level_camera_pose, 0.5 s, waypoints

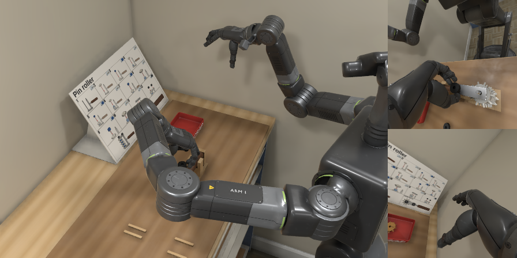R 98 768 1323, -30 92 24, -72 -39 57, 96, tips 15 -12 123, 21 106 124, 4 106 125, -13 107 122, -28 104 102. L -24 942 965, 0 100 0, -97 -1 -23, 28, tips 14 -25 124, 24 -68 125, 6 -68 125, -10 -43 56, -22 -42 51. Base. Camera 1100, 1 64 77, 100 -1 0
R524692581470592524428461557096t500500500i500500500m500500500r500500500l500500500 L494735491500600500403499477028t500500500i500500500m500500500r500500500l500500500 B500500500

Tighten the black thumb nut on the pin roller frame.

R524692580470592524428462557096 L494736491500600500470500405033t500502500i500498500m500497500r500503507l501502506
